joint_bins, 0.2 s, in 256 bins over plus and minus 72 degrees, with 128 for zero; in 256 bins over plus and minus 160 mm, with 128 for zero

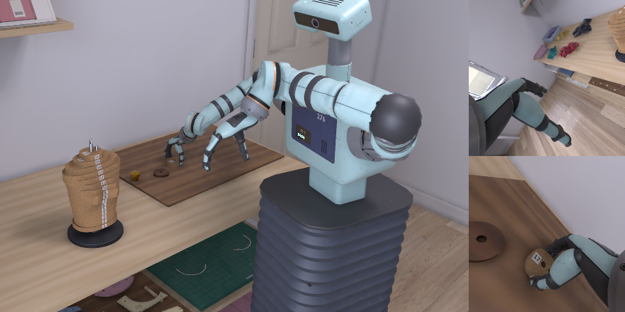R joints -41 65 12 108 42 -70 114, 204 -625 782, 0 0 -100, 27 -96 0, 49, tips 13 9 104, 18 71 105, 3 70 105. L joints 117 69 -79 126 113 -98 115, 431 118 1156, 0 0 -100, -100 0 0, 81, tips 13 10 103, 18 -89 104, 3 -90 105. Torso joints 257. Base. Camera 984 1028 1668, -48 -77 -42, -86 51 6

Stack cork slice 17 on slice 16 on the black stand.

122 131 135 133 134 125 128 108 128 128 128 128 128 128 128 128 128 128 128 128 128 128 128 128 255 128 128 128 128 128 128 128 128 128 128 128 128 128
